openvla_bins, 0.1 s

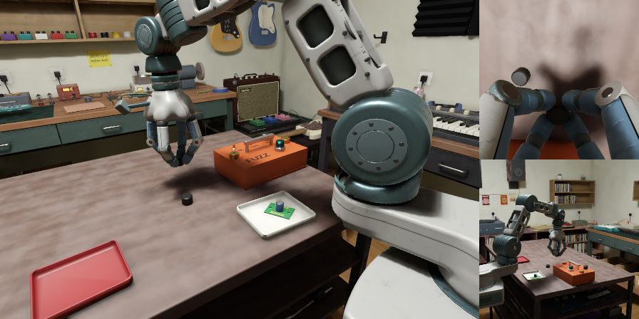R -148 -5 644, 5 92 38, 17 -39 91, 19, tips 0 -18 156, 17 0 156, 0 19 157, -21 0 157. Base. Camera 1222, -3 -91 -41

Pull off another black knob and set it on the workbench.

127 139 132 128 128 128 6 128 128 128 128 128 128 128 129 128 128 128 128 128 128 128
